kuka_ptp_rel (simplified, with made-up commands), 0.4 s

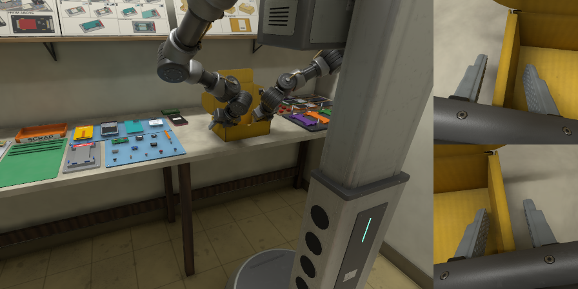R joints 46 15 -101 88 -20 -83 110, 496 -100 34, 66 -20 -72, 0 -96 27, 42. L joints 49 17 -105 89 -29 -82 122, 497 127 34, 68 21 -71, 0 -96 -28, 44. Torso joints 887. Base. Camera -470 547 463, 82 -36 -44, -40 -92 1

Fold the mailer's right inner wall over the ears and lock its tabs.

R: PTP_REL {A1 -0.69, A2 1.00, A3 2.59, A4 3.06, A5 -1.12, A6 -2.39, A7 -1.25}
R: GRIP(44.0)
L: PTP_REL {A1 -1.09, A2 1.21, A3 3.41, A4 2.99, A5 -1.74, A6 -2.48, A7 -1.35}
